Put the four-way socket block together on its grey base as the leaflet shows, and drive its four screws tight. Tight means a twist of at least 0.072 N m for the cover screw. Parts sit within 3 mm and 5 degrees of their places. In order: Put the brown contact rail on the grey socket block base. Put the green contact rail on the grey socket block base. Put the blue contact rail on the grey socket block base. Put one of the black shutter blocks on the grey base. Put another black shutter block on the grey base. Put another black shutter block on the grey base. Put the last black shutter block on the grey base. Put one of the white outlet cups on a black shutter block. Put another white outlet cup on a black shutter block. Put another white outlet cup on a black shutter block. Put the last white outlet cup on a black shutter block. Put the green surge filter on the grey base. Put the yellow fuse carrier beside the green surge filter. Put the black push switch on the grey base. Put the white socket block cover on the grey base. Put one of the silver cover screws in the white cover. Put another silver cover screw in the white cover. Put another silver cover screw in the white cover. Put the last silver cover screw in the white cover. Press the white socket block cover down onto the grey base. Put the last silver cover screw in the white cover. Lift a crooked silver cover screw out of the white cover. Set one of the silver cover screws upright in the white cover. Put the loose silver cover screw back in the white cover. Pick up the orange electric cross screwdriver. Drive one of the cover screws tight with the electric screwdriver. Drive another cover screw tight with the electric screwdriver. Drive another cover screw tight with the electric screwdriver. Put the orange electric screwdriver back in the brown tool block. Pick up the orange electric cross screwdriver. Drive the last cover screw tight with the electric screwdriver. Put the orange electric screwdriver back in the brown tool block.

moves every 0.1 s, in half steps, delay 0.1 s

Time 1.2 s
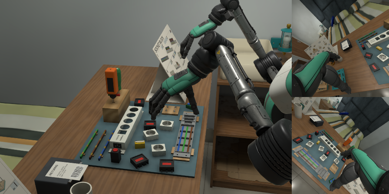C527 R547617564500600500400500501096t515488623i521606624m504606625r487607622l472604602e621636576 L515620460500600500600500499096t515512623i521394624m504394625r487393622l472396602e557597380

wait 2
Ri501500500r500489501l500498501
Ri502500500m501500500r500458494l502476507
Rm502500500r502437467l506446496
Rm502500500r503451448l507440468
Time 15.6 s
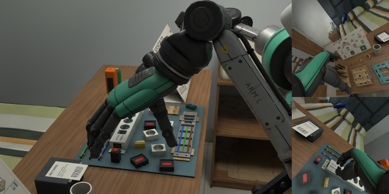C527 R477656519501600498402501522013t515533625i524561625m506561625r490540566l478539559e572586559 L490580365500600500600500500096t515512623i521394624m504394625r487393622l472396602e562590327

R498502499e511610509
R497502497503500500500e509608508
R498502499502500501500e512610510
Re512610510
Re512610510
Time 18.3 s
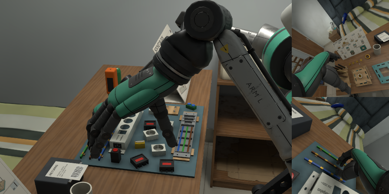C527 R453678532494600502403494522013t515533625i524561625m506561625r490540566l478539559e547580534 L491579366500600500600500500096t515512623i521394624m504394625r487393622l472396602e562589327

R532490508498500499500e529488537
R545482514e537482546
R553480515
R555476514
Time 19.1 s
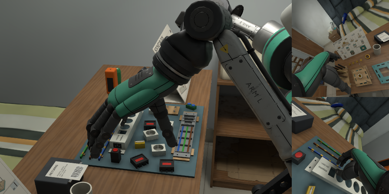C527 R469672536495600502403495522013t515533625i524561625m506561625r490540566l478539559e561573548 L490580365500600500600500500096t515512623i521394624m504394625r487393622l472396602e562589327

R555480514498500496500
R555480514
R555480514
R554480513
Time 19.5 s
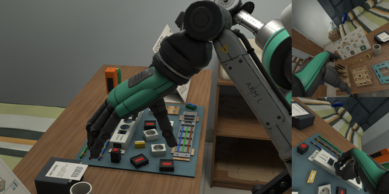C527 R481668539497600501402497522013t515533625i524561625m506561625r490540566l478539559e572571555 L490580366500600500600500500096t515512623i521394624m504394625r487393622l472396602e562589327

R554480513500500497500e558492524
R554480513
R555480514500498497500
R554480513498498496500
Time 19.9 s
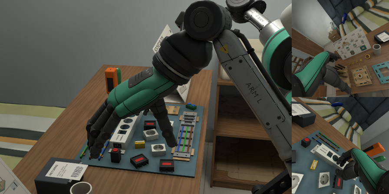C527 R492664541497600501402497522013t515533625i524561625m506561625r490540566l478539559e585571561 L490580365500600500600500500096t515512623i521394624m504394625r487393622l472396602e562589327

R554480513
R554480513
R553480515500500497500
R549482517
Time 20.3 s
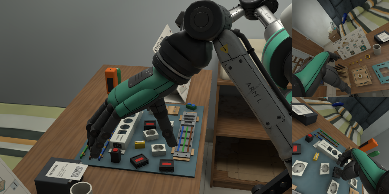C527 R503660544498600500402499521013t515533625i524561625m506561625r490540566l478539559e596568563 L490580366500600500600500500096t515512623i521394624m504394625r487393622l472396602e562589327

R543484514
R526490509
hold
hold
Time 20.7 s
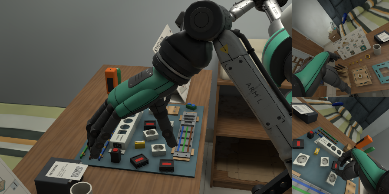C527 R511657546499600499402499521013t515533625i524561625m506561625r490540566l478539559e602560560 L491580365500600500600500500096t515512623i521394624m504394625r487393622l472396602e562589327

hold
hold
Re502508504
Re516528515
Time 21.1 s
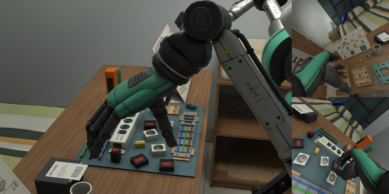C527 R511657546500600499402500521013t515533625i524561625m506561625r490540566l478539559e602560560 L490580366500600500600500500096t515512623i521394624m504394625r487393622l472396602e562589327

Re524552525
Re528562526
Re523560522
R500500497e517554517
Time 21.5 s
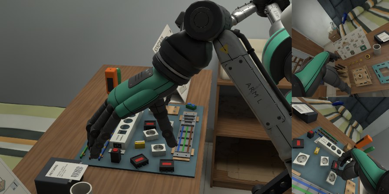C527 R511657546500600499402500521013t515533625i524561625m506561625r490540566l478539559e607568564 L490580365500600500600500500096t515512623i521394624m504394625r487393622l472396602e562589327

Re517548514
R500500497501500498500e514546511
Re511540509
Re508536506
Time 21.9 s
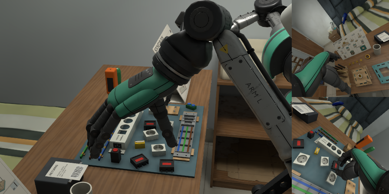C527 R511657546500600499402500521013t515533625i524561625m506561625r490540566l478539559e610578567 L490580365500600500600500500096t515512623i521394624m504394625r487393622l472396602e562589327

Re509528505
Re507530504
Re507528504
Re507526504
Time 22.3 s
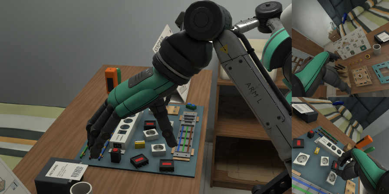C527 R511657546500600500402500522013t515533625i524561625m506561625r490540566l478539559e612585568 L490580365500600500600500500096t515512623i521394624m504394625r487393622l472396602e562590327

R500498500e506522502
Re506524502
R500500500
hold
